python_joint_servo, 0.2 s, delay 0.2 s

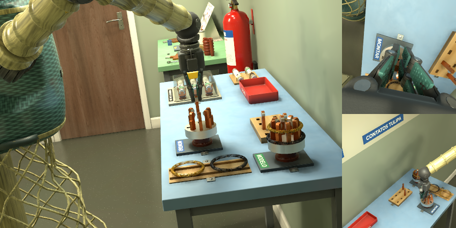R joints 133 51 39 119 -73 -65 -30, 639 -281 1043, 0 1 -100, 99 -13 0, 9. Torso joints 704. Base. Camera 371 -1821 1493, 11 95 -31, 98 -16 -13
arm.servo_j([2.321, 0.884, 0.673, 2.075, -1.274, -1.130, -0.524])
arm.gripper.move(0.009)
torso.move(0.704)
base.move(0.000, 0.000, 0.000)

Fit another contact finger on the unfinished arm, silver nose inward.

arm.servo_j([2.310, 0.878, 0.667, 2.074, -1.284, -1.116, -0.519])
arm.gripper.move(0.000)
